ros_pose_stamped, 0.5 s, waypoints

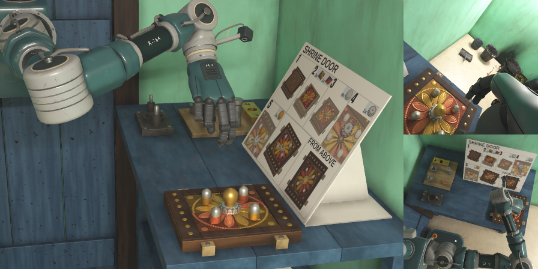R 398 -454 181, 1 0 -100, 8 -100 0, 51, tips 15 14 124, 24 80 125, 6 79 125, -10 40 66, -22 39 59. Base. Camera 45 -1595 653, 25 89 -37, 97 -26 3
pose: {position: {x: 0.3982, y: -0.4542, z: 0.1815}, orientation: {x: 0.999, y: 0.042, z: 0.003, w: 0.000}}
gripper: {position: 0.0508}
thumb: {thumb_x: 0.0146, thumb_y: 0.0138, thumb_z: 0.1238}
index: {index_x: 0.0238, index_y: 0.0798, index_z: 0.1249}
middle: {middle_x: 0.0062, middle_y: 0.0794, middle_z: 0.1248}
ring: {ring_x: -0.0099, ring_y: 0.0403, ring_z: 0.0659}
little: {little_x: -0.0218, little_y: 0.0393, little_z: 0.0592}
base: {forward: 0.0000, left: 0.0000, turn_left: 0.000}

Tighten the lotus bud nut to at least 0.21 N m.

pose: {position: {x: 0.3928, y: -0.4492, z: 0.1922}, orientation: {x: 0.999, y: 0.054, z: 0.003, w: -0.002}}
gripper: {position: 0.0507}
thumb: {thumb_x: 0.0148, thumb_y: 0.0139, thumb_z: 0.1235}
index: {index_x: 0.0237, index_y: 0.0798, index_z: 0.1249}
middle: {middle_x: 0.0061, middle_y: 0.0798, middle_z: 0.1248}
ring: {ring_x: -0.0099, ring_y: 0.0402, ring_z: 0.0654}
base: {forward: -0.0002, left: 0.0001, turn_left: 0.000}
